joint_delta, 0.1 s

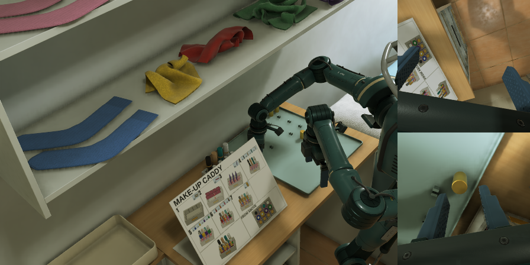R joints 69 77 -87 94 84 -73 38, 414 -458 70, 1 0 -100, 34 94 0, 40. L joints 101 9 -76 100 -76 104 -86, 351 -32 330, 0 0 -100, 0 100 0, 110. Torso joints 403. Base. Camera 799 1001 1362, -8 -79 -61, -98 19 -12

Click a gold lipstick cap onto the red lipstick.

R492504497504497510503500 B500500500
